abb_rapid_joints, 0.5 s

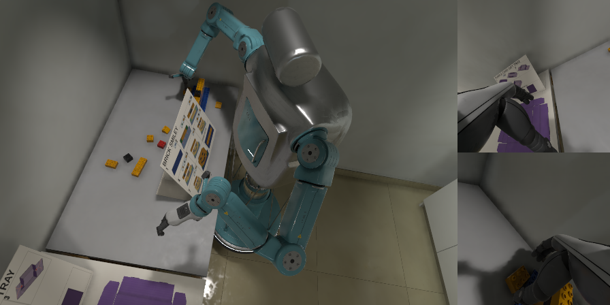R joints 20 85 -73 97 40 -64 151, 198 -614 62, 0 0 -100, -33 -95 0, 73, tips 15 2 125, 21 90 126, 4 91 126. L joints 42 44 -33 126 37 -97 47, 463 233 315, 0 0 -100, -100 0 0, 96, tips 15 12 123, 21 -106 124, 4 -106 125. Torso joints 384. Base. Camera 525 556 1232, -28 -48 -83, -93 35 11
T_ROB_R: MoveAbsJ [19.5,84.7,-73.0,96.5,40.1,-63.7,151.0], vmax, fine, tool0;
T_ROB_R: g_MoveTo 73.2;
T_ROB_R: Set_thumb [15.2,2.4,124.6];
T_ROB_R: Set_index [21.4,90.4,125.5];
T_ROB_R: Set_middle [3.5,90.7,125.8];
T_ROB_L: MoveAbsJ [41.6,44.1,-32.5,125.9,36.8,-97.2,46.7], vmax, fine, tool0;
T_ROB_L: g_MoveTo 96.0;
T_ROB_L: Set_thumb [15.2,12.0,123.1];
T_ROB_L: Set_index [21.2,-105.7,124.2];
T_ROB_L: Set_middle [4.1,-106.2,125.3];
Set_torso [384.0];
Set_base [0.0,0.0,0.0];

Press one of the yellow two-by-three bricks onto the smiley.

T_ROB_R: MoveAbsJ [18.3,78.1,-73.5,88.7,37.7,-61.5,151.3], vmax, fine, tool0;
T_ROB_R: g_MoveTo 60.6;
T_ROB_R: Set_thumb [15.4,8.9,124.6];
T_ROB_R: Set_index [21.4,82.5,125.5];
T_ROB_R: Set_middle [4.3,82.3,125.8];
Set_base [-0.1,0.0,0.0];
